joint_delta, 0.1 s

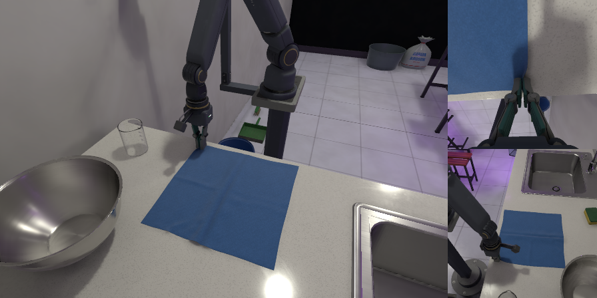R joints 42 29 15 123 -14 30 -14, 414 -167 927, 1 0 -100, -3 -100 0, 2. Camera 964 140 1413, -72 -30 -63, -38 93 -1

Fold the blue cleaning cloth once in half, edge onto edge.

R499503499501499498501498
